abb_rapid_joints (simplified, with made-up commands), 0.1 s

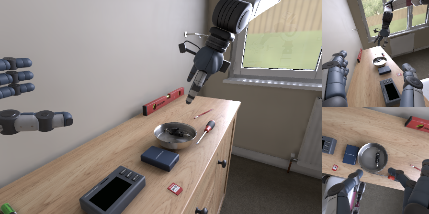R joints 114 64 47 133 58 57 -30, 452 -275 180, 40 5 -91, 30 -95 8, 59, tips 0 -39 145, 23 102 129, 0 38 147, -23 102 129. L joints 96 34 42 72 32 -73 -59, 549 102 262, -14 -99 -7, -94 16 -29, 126, tips 0 76 145, 23 -74 147, 0 -74 147, -23 -74 147. Torso joints 288. Camera 261 209 326, 50 -79 -34, -85 -53 -2
T_ROB_R: MoveAbsJ [113.9,64.5,47.0,133.2,57.7,57.2,-30.1], v10, fine, tool0;
T_ROB_R: g_MoveTo 59.3;
T_ROB_R: Set_thumb [0.0,-39.2,145.2];
T_ROB_R: Set_index [23.0,102.2,129.3];
T_ROB_R: Set_middle [0.0,37.7,146.6];
T_ROB_R: Set_ring [-23.0,102.3,129.4];
T_ROB_L: MoveAbsJ [95.7,34.4,41.6,71.6,32.2,-73.3,-58.6], v10, fine, tool0;
T_ROB_L: g_MoveTo 126.1;
T_ROB_L: Set_thumb [0.0,75.8,144.9];
T_ROB_L: Set_index [23.0,-74.1,146.5];
T_ROB_L: Set_middle [0.0,-74.1,146.5];
T_ROB_L: Set_ring [-23.0,-74.1,146.5];
Set_torso [287.5];

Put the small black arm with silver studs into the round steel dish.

T_ROB_R: MoveAbsJ [114.7,65.1,47.0,133.7,59.0,57.6,-30.8], v50, fine, tool0;
T_ROB_R: g_MoveTo 59.7;
T_ROB_R: Set_thumb [0.0,-39.7,145.2];
T_ROB_R: Set_index [23.0,102.0,129.5];
T_ROB_R: Set_middle [0.0,37.7,146.5];
T_ROB_R: Set_ring [-23.0,102.2,129.5];
T_ROB_L: MoveAbsJ [95.7,34.4,41.6,71.7,32.2,-73.2,-58.6], v10, fine, tool0;
